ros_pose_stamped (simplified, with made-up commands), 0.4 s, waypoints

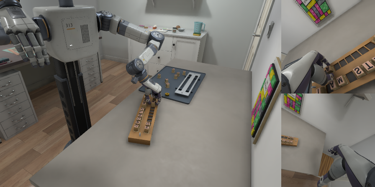R 469 -328 1261, 0 0 -100, 100 0 0, 96, tips 15 -12 123, 21 106 124, 4 106 125, -13 107 122, -28 104 102. L 546 151 906, 0 0 -100, -84 -54 0, 15, tips 16 -26 124, 16 -68 125, 6 -44 65, -10 -42 58, -22 -41 53. Base. Camera 1046 -487 1434, -59 63 -50, 73 69 1
right_pose: {position: {x: 0.4691, y: -0.3278, z: 1.2613}, orientation: {x: -0.707, y: -0.707, z: 0.000, w: 0.000}}
right_gripper: {position: 0.0960}
right_thumb: {thumb_x: 0.0150, thumb_y: -0.0120, thumb_z: 0.1231}
right_index: {index_x: 0.0211, index_y: 0.1056, index_z: 0.1242}
right_middle: {middle_x: 0.0039, middle_y: 0.1063, middle_z: 0.1253}
right_ring: {ring_x: -0.0125, ring_y: 0.1067, ring_z: 0.1216}
right_little: {little_x: -0.0281, little_y: 0.1044, little_z: 0.1022}
left_pose: {position: {x: 0.5459, y: 0.1510, z: 0.9055}, orientation: {x: -0.879, y: 0.477, z: 0.001, w: 0.000}}
left_gripper: {position: 0.0147}
left_thumb: {thumb_x: 0.0155, thumb_y: -0.0261, thumb_z: 0.1240}
left_index: {index_x: 0.0160, index_y: -0.0676, index_z: 0.1252}
left_middle: {middle_x: 0.0063, middle_y: -0.0441, middle_z: 0.0652}
left_ring: {ring_x: -0.0097, ring_y: -0.0416, ring_z: 0.0583}
left_little: {little_x: -0.0222, little_y: -0.0405, little_z: 0.0530}
base: {forward: 0.0000, left: 0.0000, turn_left: 0.000}

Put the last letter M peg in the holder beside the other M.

right_pose: {position: {x: 0.4693, y: -0.3279, z: 1.2614}, orientation: {x: -0.707, y: -0.707, z: 0.000, w: 0.000}}
left_pose: {position: {x: 0.5451, y: 0.1515, z: 0.9233}, orientation: {x: -0.877, y: 0.481, z: 0.000, w: 0.000}}
left_gripper: {position: 0.0154}
left_thumb: {thumb_x: 0.0156, thumb_y: -0.0255, thumb_z: 0.1240}
left_index: {index_x: 0.0150, index_y: -0.0684, index_z: 0.1252}
left_middle: {middle_x: 0.0063, middle_y: -0.0443, middle_z: 0.0711}
left_ring: {ring_x: -0.0097, ring_y: -0.0406, ring_z: 0.0632}
left_little: {little_x: -0.0215, little_y: -0.0399, little_z: 0.0557}
base: {forward: 0.0000, left: -0.0001, turn_left: 0.000}
